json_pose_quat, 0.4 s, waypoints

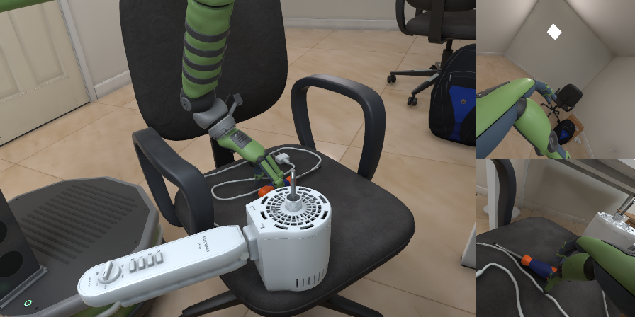R 216 -608 464, 18 -7 -98, -28 -96 2, 51, tips 22 27 147, 23 93 144, 6 93 144. L 533 -87 1014, 38 -88 -27, -92 -36 -12, 118, tips 15 27 141, 23 -110 144, 6 -110 144. Camera -432 -980 987, 72 47 -52, 50 -86 -10
{"right": {"position": [0.216, -0.608, 0.464], "rotation": [0.021, 0.985, -0.141, 0.093], "gripper": 0.051, "thumb": [0.022, 0.027, 0.147], "index": [0.023, 0.093, 0.144], "middle": [0.006, 0.093, 0.144]}, "left": {"position": [0.533, -0.087, 1.014], "rotation": [0.301, 0.638, -0.478, 0.524], "gripper": 0.118, "thumb": [0.015, 0.027, 0.141], "index": [0.023, -0.110, 0.144], "middle": [0.006, -0.110, 0.144]}}

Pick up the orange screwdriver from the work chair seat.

{"right": {"position": [0.215, -0.608, 0.455], "thumb": [0.022, 0.026, 0.146], "middle": [0.006, 0.094, 0.144]}}
